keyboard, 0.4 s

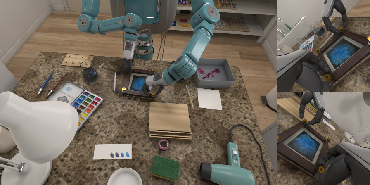R -45 622 645, 0 100 0, -31 0 -95, 25, tips 15 27 124, 24 67 126, 6 67 125. L 67 621 471, 0 100 1, 99 0 -14, 25, tips 16 -27 124, 24 -67 126, 6 -67 125. Base. Camera 672, 0 80 60, 100 0 0

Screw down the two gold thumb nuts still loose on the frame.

R> a3 r22 s8 q5 L> d2 r22 w7 q5 x1
